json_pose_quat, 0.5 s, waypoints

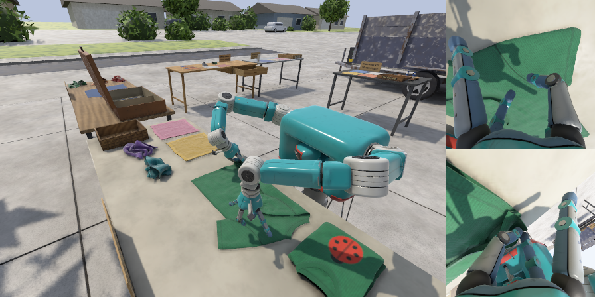R 346 -247 47, -63 -8 -77, -77 -10 64, 0, tips 0 -5 125, 83 0 119, 0 7 128, -75 0 122. L 539 132 57, -1 0 -100, 98 22 -1, 31, tips 0 22 123, 94 0 111, 0 -22 123, -92 0 112. Base. Camera 862 562 640, -40 -78 -49, -89 46 -1
{"right": {"position": [0.346, -0.247, 0.047], "rotation": [0.252, 0.706, -0.622, -0.225], "gripper": 0.000, "thumb": [0.000, -0.005, 0.125], "index": [0.083, 0.000, 0.119], "middle": [0.000, 0.007, 0.128], "ring": [-0.075, 0.000, 0.122]}, "left": {"position": [0.539, 0.132, 0.057], "rotation": [0.002, -0.626, -0.780, 0.002], "gripper": 0.031, "thumb": [0.000, 0.022, 0.123], "index": [0.094, 0.000, 0.111], "middle": [0.000, -0.022, 0.123], "ring": [-0.092, 0.000, 0.112]}, "base": [0.000, 0.000, 0.000]}

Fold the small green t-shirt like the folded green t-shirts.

{"right": {"position": [0.352, -0.246, 0.044], "rotation": [0.259, 0.703, -0.620, -0.233], "thumb": [0.000, 0.032, 0.088], "index": [0.085, 0.000, 0.117], "middle": [0.000, -0.048, 0.065], "ring": [-0.076, 0.000, 0.121]}, "left": {"index": [0.097, 0.000, 0.108], "ring": [-0.096, 0.000, 0.109]}}
